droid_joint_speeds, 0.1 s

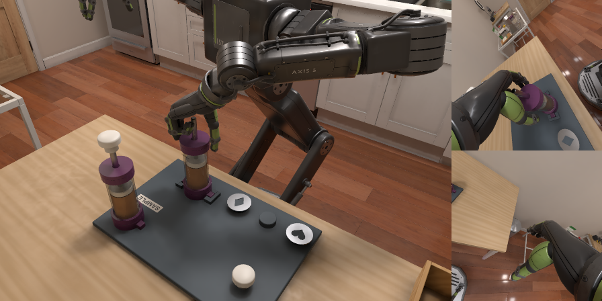R joints 122 60 -74 129 -85 100 -111, 355 -207 323, -1 0 -100, 100 0 -1, 96, tips 15 -12 123, 21 106 124, 4 106 125, -13 107 122, -28 104 102. L joints -33 109 35 118 127 -52 -39, 386 251 168, 1 0 -100, -37 93 0, 76, tips 15 -1 124, 24 -92 125, 6 -92 125, -10 -40 66, -21 -39 60. Torso joints 407. Base. Camera 711 787 615, -48 -63 -61, -80 60 0

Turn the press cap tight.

[0.00, 0.00, 0.00, 0.00, 0.00, 0.00, 0.00, 0.00, 0.000, 0.000, 0.000, 0.000, 0.000, 0.000, 0.000, 0.000, 0.000, 0.000, 0.000, 0.000, 0.000, 0.000, 0.000, 0.86, 0.02, -0.76, 0.61, -1.40, 0.45, 2.50, 0.21, 0.000, 0.000, 0.000, 0.000, 0.000, 0.000, 0.000, 0.000, 0.000, 0.000, 0.000, 0.000, 0.000, 0.000, 0.000, 0.000, 0.000, 0.000, 0.00]
